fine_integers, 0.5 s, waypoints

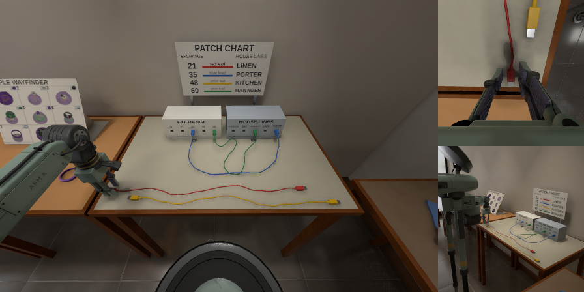R 549 395 28, 0 0 -100, -100 -2 0, 30. Base. Head 0 45. Camera 237 0 551, 71 0 -70, 0 -100 0
54865,39523,2803,-22419,21990,4,2999,0,0,0,13,7791

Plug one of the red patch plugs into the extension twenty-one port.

54889,39513,2034,-22358,22061,10,0,1,1,0,15,7785
